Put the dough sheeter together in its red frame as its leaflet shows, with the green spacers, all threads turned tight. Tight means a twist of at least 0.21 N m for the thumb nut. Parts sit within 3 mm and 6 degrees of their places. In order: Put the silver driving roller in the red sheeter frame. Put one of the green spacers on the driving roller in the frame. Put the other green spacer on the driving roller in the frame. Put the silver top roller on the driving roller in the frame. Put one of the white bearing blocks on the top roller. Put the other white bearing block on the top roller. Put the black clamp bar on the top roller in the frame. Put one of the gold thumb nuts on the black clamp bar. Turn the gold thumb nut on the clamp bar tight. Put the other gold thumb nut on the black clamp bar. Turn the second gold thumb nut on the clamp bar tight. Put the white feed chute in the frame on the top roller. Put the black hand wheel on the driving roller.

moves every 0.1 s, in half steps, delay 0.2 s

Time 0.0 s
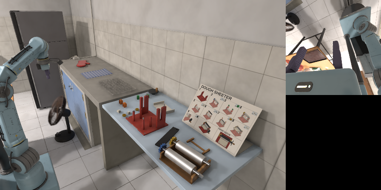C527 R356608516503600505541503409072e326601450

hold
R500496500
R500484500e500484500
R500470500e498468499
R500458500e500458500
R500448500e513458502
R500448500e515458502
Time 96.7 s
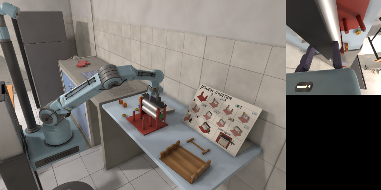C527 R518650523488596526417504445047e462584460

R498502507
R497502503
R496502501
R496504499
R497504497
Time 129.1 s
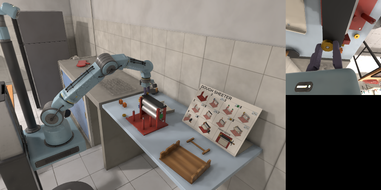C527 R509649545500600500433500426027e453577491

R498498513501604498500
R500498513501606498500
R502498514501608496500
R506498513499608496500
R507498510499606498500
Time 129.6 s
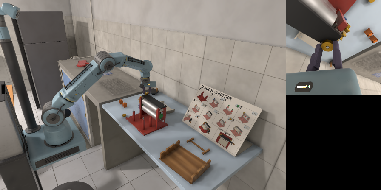C527 R508650548499600500401499515027e449575498

R509498510499610498500
R511498507499614498500
R512496505499616496500
R513496502499614496500
R513496500499614498500
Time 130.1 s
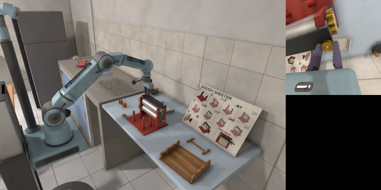C527 R511650551499600500472499596027e445577507

R512496498499614498500
R511496495499614498500e494506516
R510496493501614498500
R507496489501614498500
R505496490501614498500
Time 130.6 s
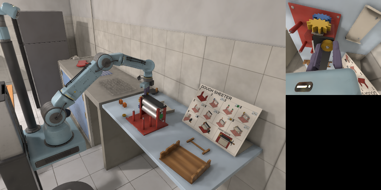C527 R514650550500600500563500578027e444579512

R503496489501614498500
R500494487501614498500
R497494489501616498500
R495494489501610498500
R496494493499574498500
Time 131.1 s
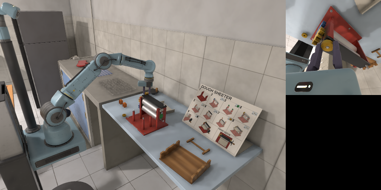C527 R515650547499600500598501482027e441580517

R499494498499528498500
hold
hold
R507494502499472498510
R511494503499442498509
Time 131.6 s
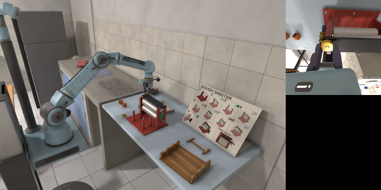C527 R514650545499600500575500434026e438580520

R511496507500416500500
R506504513499400502500
R503502516498392501500
R498502515498394501500
R494500514500392500500
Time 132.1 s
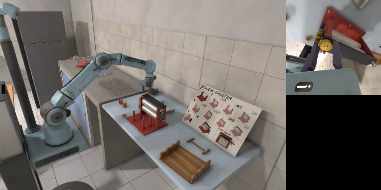C527 R516649547500600500599500487036e442580517

R492502515499392502500
R489500512499394502500
R486502510498392501500
R485500507500392500500
R485500505500390500500
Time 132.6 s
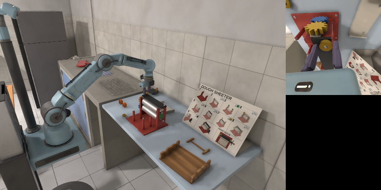C527 R515650551500600500564500577036e444580513

R484500501499392502500
R483500499498392501500e508488471
R486502494498394501500
R486500489501394502500
R488500489501392502500
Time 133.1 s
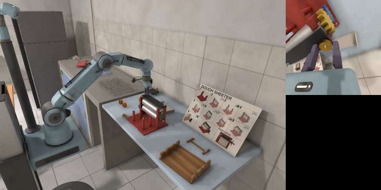C527 R510650552500600500468500595036e446577506

R492500486498392501500
R493500485498392501500
R495500485501392502500
R499500484501392502500
R504502484498396501500
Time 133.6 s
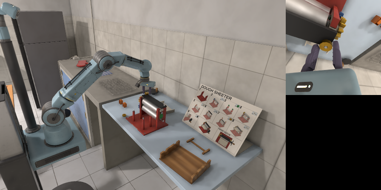C527 R507650549500600500403500524036e448574499

R506502486498398501500
R509500487501400502500
R507498489501432502500
R503500497500472500500
hold
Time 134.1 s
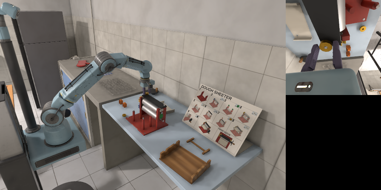C527 R508650545500600500425500433036e451575491

R500500500
R500500500500502500464
R501500504500508500500
R505500509500518500500
R500500508500548500500
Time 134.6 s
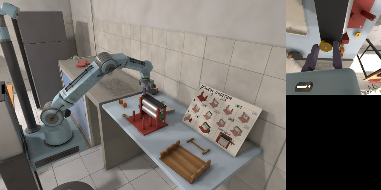C527 R509650544500600500434500425034e452575491

R497500511501582498500
R496498514501602498500e489496518
R498498513501606498500
R500498515501608498500
R502498514501606498500
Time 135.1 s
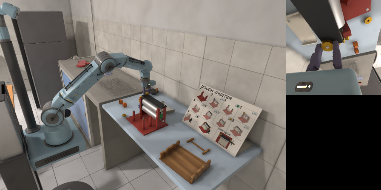C527 R508650546500600500405500469027e450575495

R504498513501608498500
R508498512501612496500
R509498510499612496500
R511498509499612498500
R512496507499610498500
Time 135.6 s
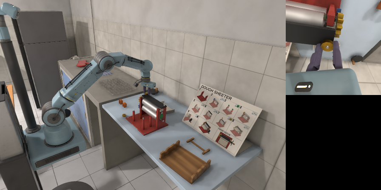C527 R509650550499600500424499565027e447576502

R512496505499612498500
R513496500499612498500
R512496498499614498500
R511496497499610496500
R511496495499612498500
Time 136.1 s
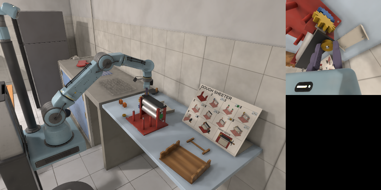C527 R512650551499600500519500598027e445578509

R508496491501612498500
R505496490501612498500
R503496491501602498500
R502494493501578498500e492496507
R500494494499562498500
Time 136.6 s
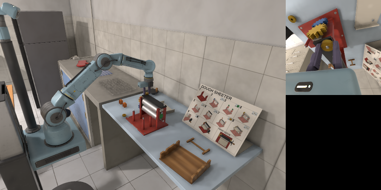C527 R515650548499600500594501533027e443580515

R500494494499560498500
R499494496502548499500
R499494498502530499500
hold
hold
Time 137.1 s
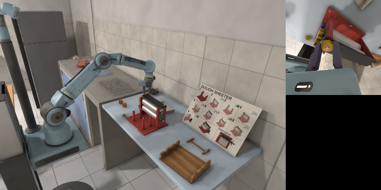C527 R515650547500600500597500477028e441580517

R499496498500504500514
hold
R498498501
hold
R498498501
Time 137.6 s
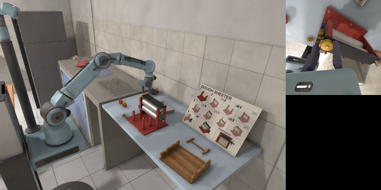C527 R515650546500600500596500472041e440579517

R500476500500498500500
R498450499500492500500
R479452494494464495500
R457476490489428491500
R445492489484410490500
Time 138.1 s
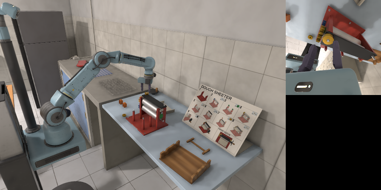C527 R515643546501600500597499477042e440578516

R442500488483404491500
R445504489481404491500
R443502492477406492500
R445500491473408493500
R447500491472408496500
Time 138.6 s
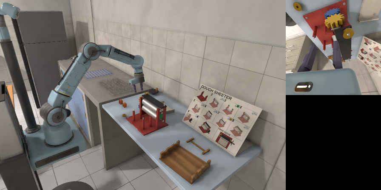C527 R500642544515598491581493559042e426564511

R449500490468408499500
R452500492465410500500
R454500493463412501500
R458498492459410502500
R460504491457412504500
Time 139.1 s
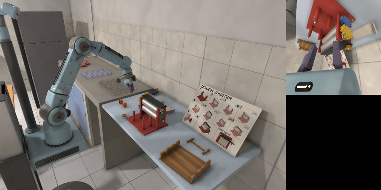C527 R486642542529594482507516598042e415555506

R462514492454414507500
R465528494450418509500
R469538495447420510500
R471548494445420512500
R473552493446422514500
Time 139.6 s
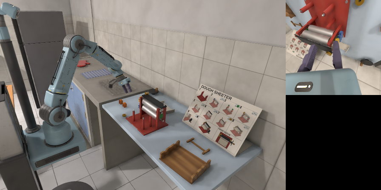C527 R476646540542587473436549559042e409552505

R473558493442424515500
R474564495439424514500e509526543
R476566497441426513500e508530548
R478566496441428513500
R479570498439426514500
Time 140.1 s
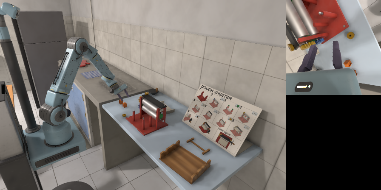C527 R468661538554576464416547472042e409557514

R479572498439428514500
R483560499451442510500
R485546500463456509500
R493526498478474504500
R498510501
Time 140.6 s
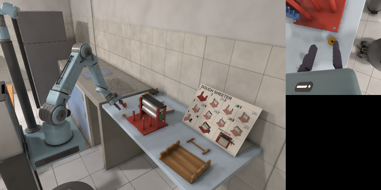C527 R463679537568565466450506413042e409568530

hold
hold
R505510496501504502500
R511520495499506502500
R515528495499506502500
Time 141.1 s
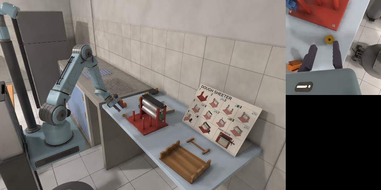C527 R463681537569564467457500410042e408571533

R515530495500506500500
R513526494500504500500
R513522496
R511520497
R511520497
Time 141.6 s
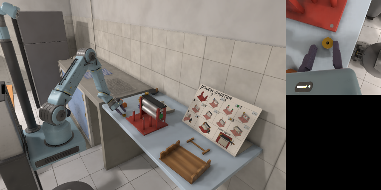C527 R466688536567565463453499412042e412577537

R506512498
hold
R500500500
hold
R500500500500500500460
R500500500500500500460
R500500500500500500460
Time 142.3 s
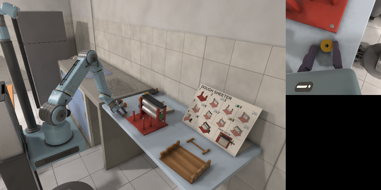C527 R468692535567565463453499412042e415580538

R500500500500500500465
hold
hold
R499498498
R499492498
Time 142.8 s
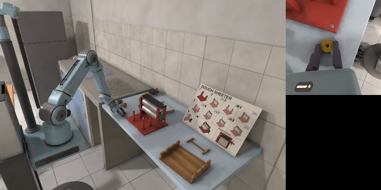C527 R468692535567565463453499412028e415580538

R500484500
R500476500
R500470500
R500472500
R500480500
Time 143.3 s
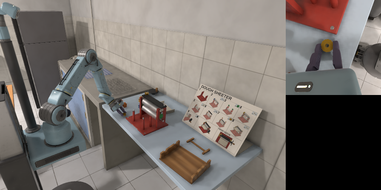C527 R468689535567565463453499412027e414578537

hold
hold
R500500500
hold
R502494499
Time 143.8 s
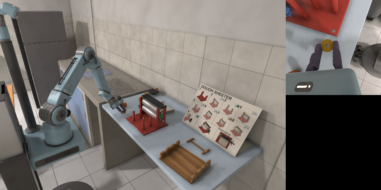C527 R468684535567565463453499412027e413574534

R511470495
R522438489
R535406483
R544390480
R553382476
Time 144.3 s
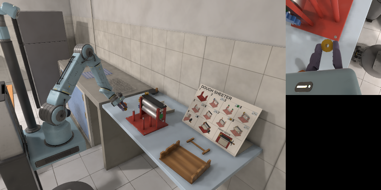C527 R471675534567565464453499412027e412569529

R560388470
R573404466499498498500
R590424460
R605458454
R614486449502498499500
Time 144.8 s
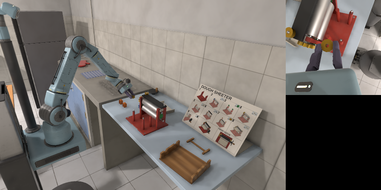C527 R488646526568565464454499411027e409554509

R618496448
R619494446499498498500
R614484449
R605480454
R576502467502498499500
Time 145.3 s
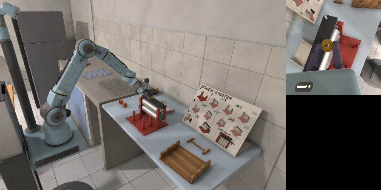C527 R519642511568564465454499411027e423558504

R543530483
R515528495
R504510499
hold
hold
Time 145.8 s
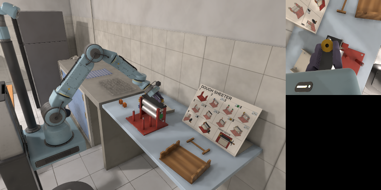C527 R534644505569564466455500411027e434564502

hold
hold
R513502494500498500500
R526502488
R525502486
R517504493
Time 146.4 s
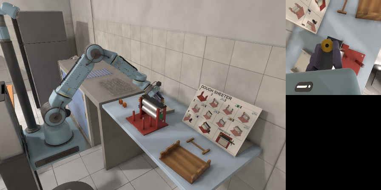C527 R535644504569564466456500410027e435564501

R508504498
R502508499
R500510500
R500514500
R500516500
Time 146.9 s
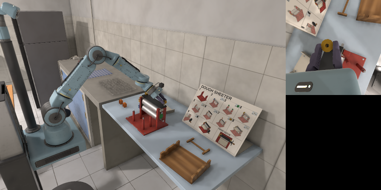C527 R538646502569564467456500410027e438566501

R498516501
R500510500
hold
hold
R500502500501500502511
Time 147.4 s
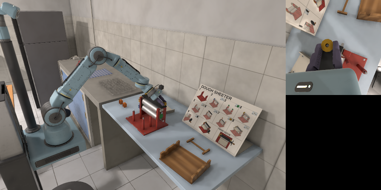C527 R538649502569564467456500410027e438568502

R499502498501500504500
R498500494507500517500e516494456
R498494494514502531500
R500494492518502540500
R498500501522500546500
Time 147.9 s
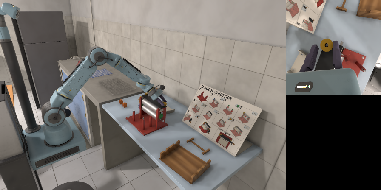C527 R538649502563571469456500410038e440567498

R498506501523500549500
R498506501527500555500
R497506503527500557500
R497504503526500553500e563564458
R497504503521500544500
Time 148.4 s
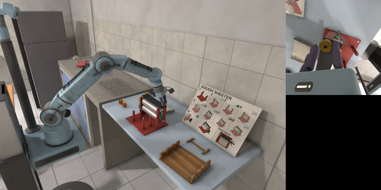C527 R537649502525596487456500410038e451572481

R498504501514500525500
R499502502505500509500
hold
hold
hold
